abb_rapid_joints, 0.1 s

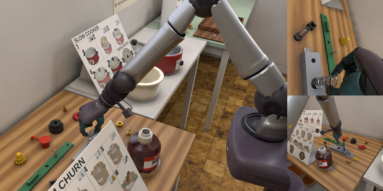R joints 12 48 20 98 69 6 -120, 618 81 97, 15 -15 -98, 71 71 0, 10, tips 15 29 124, 16 63 125, 7 44 66, -10 41 58, -22 41 53. Torso joints 730. Base. Camera 250 776 795, 21 -80 -56, -95 -30 7
MoveAbsJ [12.4,48.1,19.8,98.2,69.3,5.7,-120.0], vmax, fine, tool0;
g_MoveTo 9.8;
Set_thumb [15.2,28.7,124.2];
Set_index [16.0,62.8,125.3];
Set_middle [6.9,44.2,65.7];
Set_ring [-9.7,41.1,58.2];
Set_little [-21.5,40.9,52.9];
Set_torso [730.5];
Set_base [0.0,0.0,0.0];

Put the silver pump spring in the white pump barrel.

MoveAbsJ [4.4,37.6,6.8,99.9,60.3,21.4,-110.6], vmax, fine, tool0;
g_MoveTo 0.0;
Set_thumb [16.2,39.4,121.8];
Set_index [17.4,51.8,122.1];
Set_middle [6.8,44.2,63.7];
Set_ring [-9.8,41.6,56.2];
Set_little [-21.4,41.5,51.6];
Set_base [-0.2,-0.2,0.0];
